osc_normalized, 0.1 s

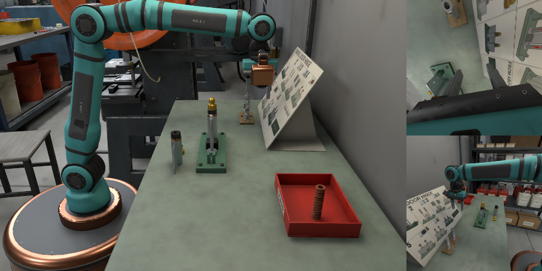R 752 -52 155, 0 -1 -100, 100 -2 0, 55. Camera 609 -1116 498, -4 91 -42, 100 4 -2

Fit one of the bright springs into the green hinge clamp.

[-0.027, 0.144, -0.010, 0.000, 0.000, 0.000, 0.00]
